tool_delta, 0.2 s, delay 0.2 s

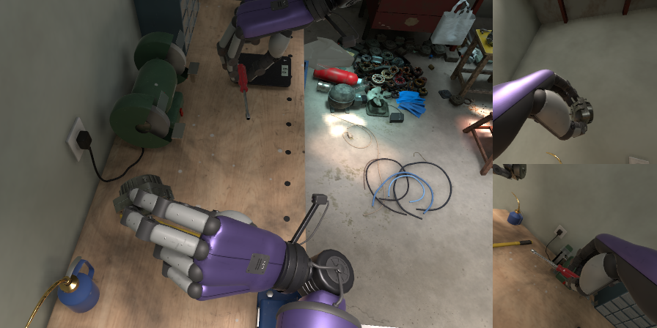R 10 693 797, -31 95 3, -95 -31 -10, 15, tips 27 58 217, 42 99 219, 11 100 219, -18 75 98, -39 74 88. L -142 592 328, -88 12 46, 35 81 47, 70, tips 25 -32 218, 42 -130 219, 11 -126 219, -18 -75 98, -39 -73 89. Camera 981, 3 81 58, 100 -3 0

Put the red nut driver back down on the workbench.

R435448560508500507485t505545482i495476490m499482492r500500500l501499501 L501499499500500500485t507450487i497527494m500521493r499499500l501501500
